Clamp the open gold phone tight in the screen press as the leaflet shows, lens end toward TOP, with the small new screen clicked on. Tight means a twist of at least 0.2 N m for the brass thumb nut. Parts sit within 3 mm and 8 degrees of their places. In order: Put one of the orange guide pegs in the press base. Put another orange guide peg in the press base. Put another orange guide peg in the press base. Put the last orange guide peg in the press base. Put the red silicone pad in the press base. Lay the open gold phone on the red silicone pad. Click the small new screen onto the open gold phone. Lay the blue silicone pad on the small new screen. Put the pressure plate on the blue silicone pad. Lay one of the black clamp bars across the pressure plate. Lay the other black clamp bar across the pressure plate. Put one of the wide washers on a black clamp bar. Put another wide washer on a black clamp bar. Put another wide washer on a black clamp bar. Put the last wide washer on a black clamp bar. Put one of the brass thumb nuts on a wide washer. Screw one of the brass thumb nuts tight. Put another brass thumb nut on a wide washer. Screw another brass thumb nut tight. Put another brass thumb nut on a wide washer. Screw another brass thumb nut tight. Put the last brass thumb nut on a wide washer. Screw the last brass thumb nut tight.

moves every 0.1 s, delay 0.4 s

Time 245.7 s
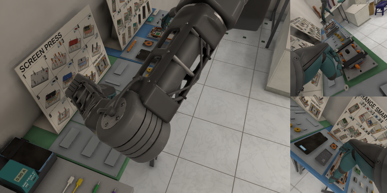C547 R542679527500600500402500521096t515488623i521606624m504606625r487607622e635597478 L472687404500600500462500408004t518468607i518441609m506456567r490459559e499594317

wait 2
L500501500
L499502500499500501500
L499503501
L499503501
L500505500
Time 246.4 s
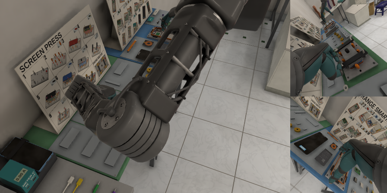C547 R542679527500600500402500521096t515488623i521606624m504606625r487607622e635597478 L472688404500600500462500408004t518468607i518441609m506456567r490459559e499595317

L500506500
hold
hold
L500500500
hold
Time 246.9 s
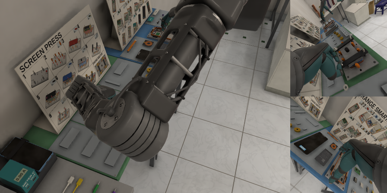C547 R542679527500600500402500521096t515488623i521606624m504606625r487607622e635597478 L471689404499600499462499408004t518468607i518441608m506456567r490459559e498596318

L500501500
L500505500
L500508500r500500501e497502504
L500507501t500499500i500501500r500500501
Lt500501500i500499500r500500499
L501501500t500504500i500496500r500500499
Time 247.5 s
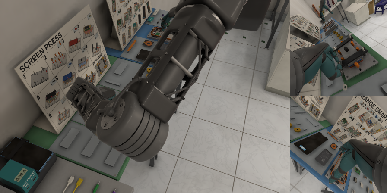C547 R542679527500600500402500521096t515488623i521606624m504606625r487607622e635597478 L471691404499600499462499408004t518468607i518441608m506456567r490459559e498596318

Lt500506500i499494500
Li499491500m500500502r500501503
Lt499503500i499494500m500500505r500501505
Lm500500505r500501505
L500498500t499501499i500498499m500500504r500500504
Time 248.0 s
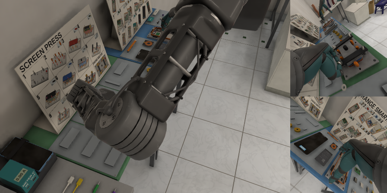C547 R542679527500600500402500521096t515488623i521606624m504606625r487607622e635597478 L471693404499600499462499408006t518469607i518441608m506456567r490459559e498597319

L498490499500497500500m500500503
L496482497501492500500
L492488493501481500500
L489501489501471500500
L487509487501465500500
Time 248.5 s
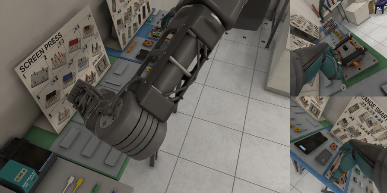C547 R542679527500600500402500521096t515488623i521606624m504606625r487607622e635597478 L471693404499600499462499408015t517474607i517432608m506456572r490460564e498597319

L487510487502464500500
L488509489502466500500
L489508490502468500500e520507493
L489508490501469500500e527516495
L489509489501469500500
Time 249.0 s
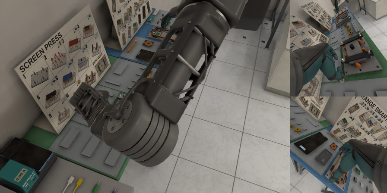C547 R542679527500600500402500521096t515488623i521606624m504606625r487607622e635597478 L467690400499600500498500400016t517475606i517431607m506456574r490460566e503592313

L489507491501473501500
L492505493501481501500
L496503496500490501500
hold
L499500500500499500500
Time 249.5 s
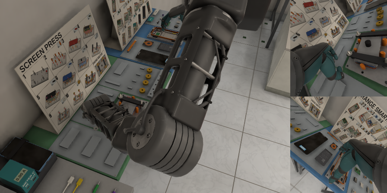C547 R542679527500600500402500521096t515488623i521606624m504606625r487607622e635597478 L461695394499600502553502415016t517475606i517431607m506456574r490460566e513596310

hold
hold
hold
L500507499
L500514498499500500500
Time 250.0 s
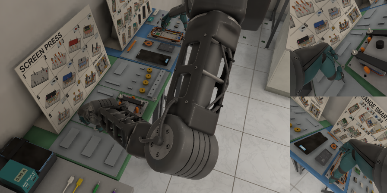C547 R542679527500600500402500521096t515488623i521606624m504606625r487607622e635597478 L459696393497600502567503426016t517475606i517431607m506456574r490460566e520601311

L500516499
L500513500
L500511500
L500509500
L500506500
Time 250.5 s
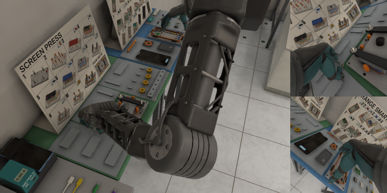C547 R542679527500600500402500521096t515488623i521606624m504606625r487607622e635597478 L459700392498600502567503426016t517475606i517431607m506456574r490460566e520602312

L500502500
Lt500500501
hold
hold
L500503500
hold
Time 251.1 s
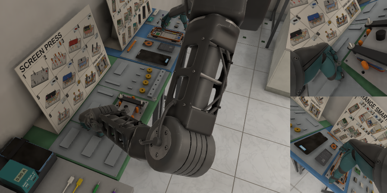C547 R542679527500600500402500521096t515488623i521606624m504606625r487607622e635597478 L459704392498600501567503426016t517474606i517431607m506456574r490460566e520605314

L500504500t500500502
hold
Lt500501502i500500501
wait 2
Lt500500502
L501503499t500496501i500505500
hold
Lt500496500
Lt500497500i500505500
hold
Lt500498501i500504501
Lt500497501i500504501
Li500504501
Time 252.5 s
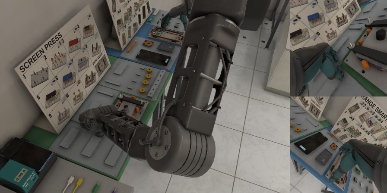C547 R542679527500600500402500521096t515488623i521606624m504606625r487607622e635597478 L459704392498600501567502426011t517472606i518436607m506456574r490460566e520605313

L502503500500499500500t500497500i500505500
Lt501500500i500501500
L502504499500500500500t501498499i501502499m500500499r500500499
Lt501497498i501503498m500500497r500500497
L502503500
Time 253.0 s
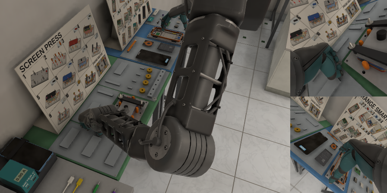C547 R542679527500600500402500521096t515488623i521606624m504606625r487607622e635597478 L458704392497600502567503426004t517468606i518441608m506456574r490460566e520605314

Lt500497499i500505498m500500497r500500497
Lm500500497r500500497
hold
Lm500500497r500500497
hold
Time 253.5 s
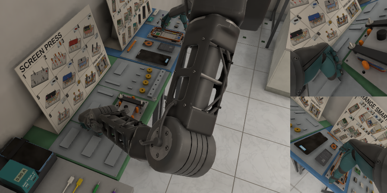C547 R542679527500600500402500521096t515488623i521606624m504606625r487607622e635597478 L458704392497600502568503426004t518467606i519441608m506456572r490460563e520605314

L501499500m500500497r500499498
L502494500
L507482500
L514473500500499500500t501499499i501504499m500499499r500499499
L530471501499498499500t500499499m500499500r500499501
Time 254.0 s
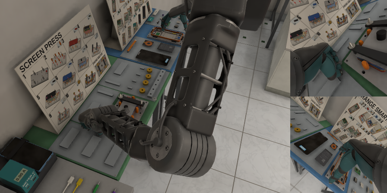C547 R542679527500600500402500521096t515488623i521606624m504606625r487607622e635597478 L458704392497600502568503426004t517467606i518441608m507456568r490460559e520605314

L545475503499497499500m500500501r500500501
L553477503499496499500m500501502r500500502
L552478503499496499500i500503498
L548481503499496499500i500504498
L541486502499497499500t500498498i501504497
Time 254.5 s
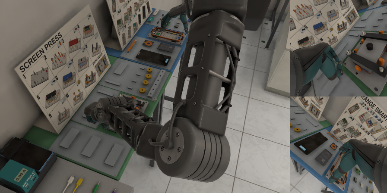C547 R542679527500600500402500521096t515488623i521606624m504606625r487607622e635597478 L467693393498600501569502428004t518467607i518441609m507455566r490458558e524600309

L526500501m500499499r500500499
L510512501t500499499i501503498
L501513501m500499500r500501500
L500508500m500500501
hold
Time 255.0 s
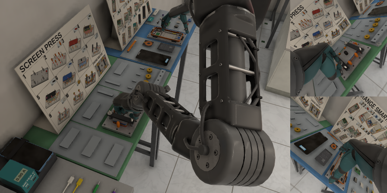C547 R542679527500600500402500521096t515488623i521606624m504606625r487607622e635597478 L492684394499600499573500432003t518467607i518441608m507456567r490458560e537592303

hold
hold
hold
hold
L500501500
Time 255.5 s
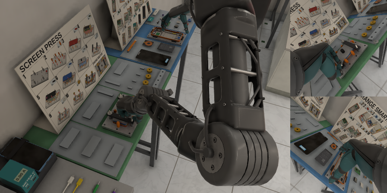C547 R542679527500600500402500521096t515488623i521606624m504606625r487607622e635597478 L493688394499600499573500432004t517467607i519441608m507456567r490459560e540595304

L499502499
L498502499500499499500
L498502499
L499501499
hold
L500503500
L500505500
L500504500
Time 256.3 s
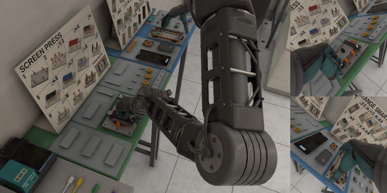C547 R542679527500600500402500521096t515488623i521606624m504606625r487607622e635597478 L492689394500600499574499433004t517467607i519441608m507456568r490459560e540595305

hold
hold
hold
L500505501
L501509501i500503499r500500501
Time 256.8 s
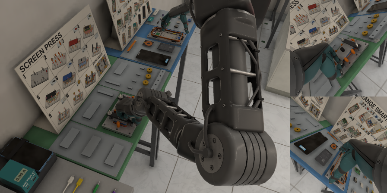C547 R542679527500600500402500521096t515488623i521606624m504606625r487607622e635597478 L492690394500600499574499433004t517467607i519441608m507456568r490459560e540596305

L501508501t500500499i500501500r500500501
Lt500501500i500499500r500500499
Lt500504500i500497500r500500499
L500500500t500506501i500494500
Li499492500m500501503r500501503
Lt500503500i499492499m500501505r500501505
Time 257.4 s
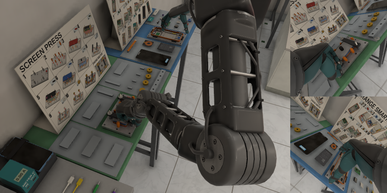C547 R542679527500600500402500521096t515488623i521606624m504606625r487607622e635597478 L492693394500600499574499433004t517467606i518441608m507456568r490459560e541598306

Li499496499m500500505r500501505
L500498500i499499500m500500504r500500504
L502489503500503500500i500501500
L505480507500507500500
L511483518501517501500
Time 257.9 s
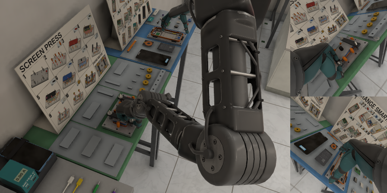C547 R542679527500600500402500521096t515488623i521606624m504606625r487607622e635597478 L492693394500600499574499433013t517473607i518433608m507457570r490460562e541598306

L517492528501526501500t500499500
L520497535501532500500
L521498536501533500500
L521498536502533500500
L522499536502534500500
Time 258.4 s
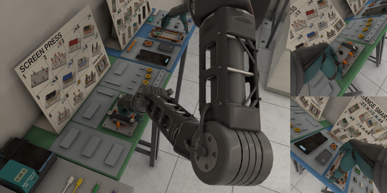C547 R542679527500600500402500521096t515488623i521606624m504606625r487607622e635597478 L494687397500600500566500425014t517474607i517433608m507457574r490460566e537595304

L521499536502534500500
L521500535501534500500
L520502533501533499500
L518507530501531499500
L512517521501520500500
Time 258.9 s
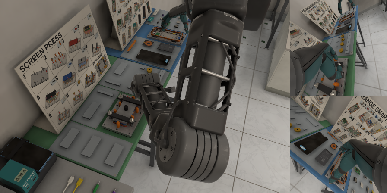C547 R542679527500600500402500521096t515488623i521606624m504606625r487607622e635597478 L505686415499600502514502401013t517473607i517433608m507457574r490460566e522601310

L507524512
L504521504
L501513501
L499506500500500500500
hold
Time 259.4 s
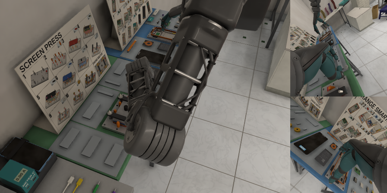C547 R542679527500600500402500521096t515488623i521606624m504606625r487607622e635597478 L514690431501600503463503407013t517473607i517433608m507457574r490460566e508612324

hold
hold
hold
L501508500
L501516501499500500500
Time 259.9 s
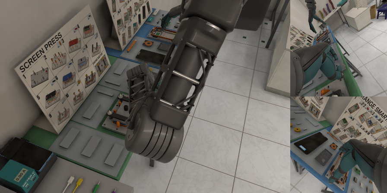C547 R542679527500600500402500521096t515488623i521606624m504606625r487607622e635597478 L515696432501600503462503408013t517473607i517433608m507457574r490460566e509614327

L502517501
L500513501
L500510500
L501508501
L501505501
hold
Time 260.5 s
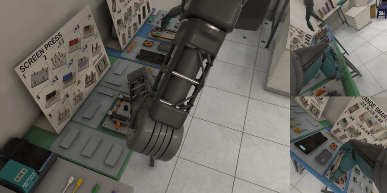C547 R542679527500600500402500521096t515488623i521606624m504606625r487607622e635597478 L515701432501600502462503408013t517473607i517433608m507457574r490460566e509616329

hold
hold
L500502500t500496500i500505500
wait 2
L501502501t500497501i500504501
Li500504501
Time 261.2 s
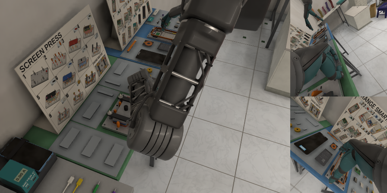C547 R542679527500600500402500521096t515488623i521606624m504606625r487607622e635597478 L515704432501600502462502408013t517473606i517433607m507457574r490460566e509617330

Li500504501
Lt500497500i500505500
Lt500497500i500505500
Lt500501500i500501500
Lt501498498i501503498m500500498r500500498
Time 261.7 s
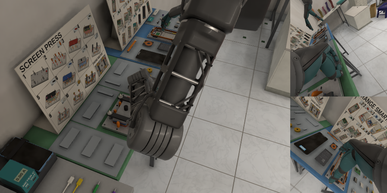C547 R542679527500600500402500521096t515488623i521606624m504606625r487607622e635597478 L515704433501600503462503408005t517468606i518440608m507457574r490460566e509618330

Lt501497498m500500497r500500497
Li501504499m500500497
Lt500497499m500500497r500500497
Lm500500497r500500497
hold
L501502499i500505498m500500497r500500497
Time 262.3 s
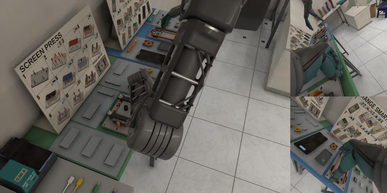C547 R542679527500600500402500521096t515488623i521606624m504606625r487607622e635597478 L515704433501600503462503408004t518468606i519441607m507457572r490460564e509618330

L501499499
L501494499m500500497r500499498
L500480499
L498468498
L492466492499500500500m500499499r500499499
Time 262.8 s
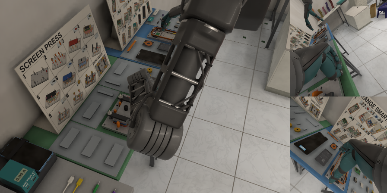C547 R542679527500600500402500521096t515488623i521606624m504606625r487607622e635597478 L515704433501600503462503408004t518467606i519441608m507457568r490460560e509618330

L485471484498500499500
L476479475498500499500
L471486469498500498500i501504498
L472492471498500498500t500498498m500500501r500500501
L478497477498500499500t500499499m500500502r500500502
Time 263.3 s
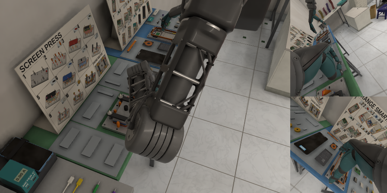C547 R542679527500600500402500521096t515488623i521606624m504606625r487607622e635597478 L514693431501600502462502408004t518467607i518441608m507456565r490459558e508613326

L489503488i500503498
L496507495t499499499m500500502r500500502
L500506500
L500503500
L500501500
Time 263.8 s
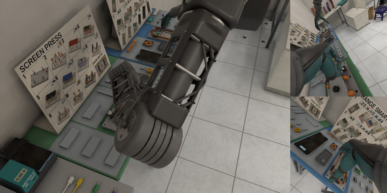C547 R542679527500600500402500521096t515488623i521606624m504606625r487607622e635597478 L502686418503600499462500408004t518467607i518441608m507456566r490458558e505602318

L500501500
hold
hold
hold
L500501500
L501502500
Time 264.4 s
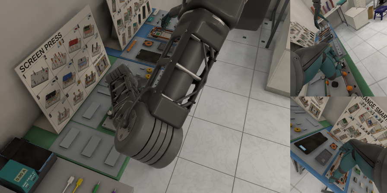C547 R542679527500600500402500521096t515488623i521606624m504606625r487607622e635597478 L501688417503600498462500408004t517467607i518441608m507456567r490458560e505602318

L501504499
L500506499
L500505500
hold
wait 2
L500504500
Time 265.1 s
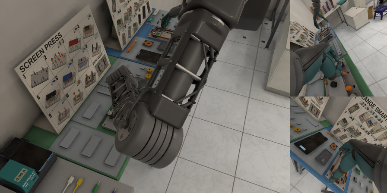C547 R542679527500600500402500521096t515488623i521606624m504606625r487607622e635597478 L501690416503600498462500408004t517467606i518441608m507456567r490458560e505603318

L500508500t500499499i500503499
L501507500i500501500
Lt500501500i500499500
Lt500504500i500497500
Lt500506500i500494499
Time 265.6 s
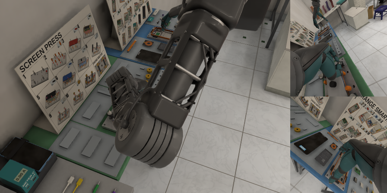C547 R542679527500600500402500521096t515488623i521606624m504606625r487607622e635597478 L501691416503600498462499408004t517467606i518441608m507456567r490458560e506603318

Lt500506501i499493500m500501503r500501503
Lt500503500m500501505r500501504
Lm500501505r500501504
L499498500m500500504r500501503
L499486500
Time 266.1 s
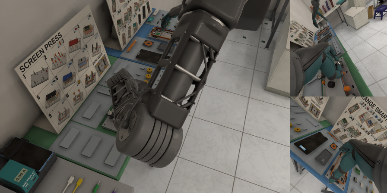C547 R542679527500600500402500521096t515488623i521606624m504606625r487607622e635597478 L501693416503600498462500408011t517472606i518437608m507456567r490458560e506604319

L500474500
L500479500r500500501
hold
L500499501
hold
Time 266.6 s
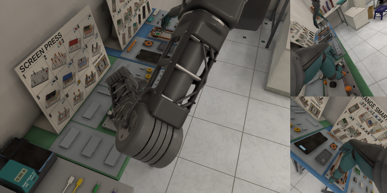C547 R542679527500600500402500521096t515488623i521606624m504606625r487607622e635597478 L501689416503600498462500408014t517474606i517433608m507457574r490460565e506603318

hold
Lt500502505i500496506m499500505
Lt501512514i500484515m498495523
Lt500526517i502471516m498472544
Lt500532512i506470510m501448544
Lt499527504i505480502m503446529
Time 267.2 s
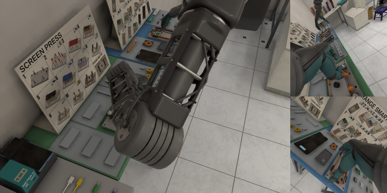C547 R542679527500600500402500521096t515488623i521606624m504606625r487607622e635597478 L501685416503600498462499408014t517474606i517433608m507457574r490460566e505601317

Lt498515499i503491499m501464509
Li502496499m500481500
hold
Lt499501500i501499500
hold
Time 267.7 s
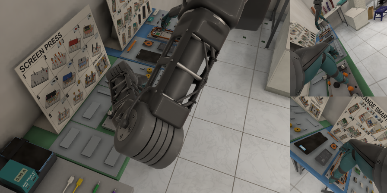C547 R542679527500600500402500521096t515488623i521606624m504606625r487607622e635597478 L501685417503600498462499408093t517509624i522396625m507406626r490460566e505601317

hold
hold
L500494506500495500500t500490501i500505501m500507500
L501489514500489500500t500488501i500512501m500513500
L502490524500481501500t500486501i500513501m500513501
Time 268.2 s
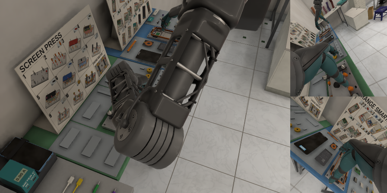C547 R542679527500600500402500521096t515488623i521606624m504606625r487607622e635597478 L501685417503600498462499408096t515512623i524394624m506394625r490460566e505601317

L503495532500474501500t500488500i500512500m500513500
L503498536500471502500t500487500i500511500m500512500
L503499536500471502500t500487500i500511500m500512500
L502503532500472502500t500487500i500511500m500512500
L501509527501474502500t500489500i500511500m500512500
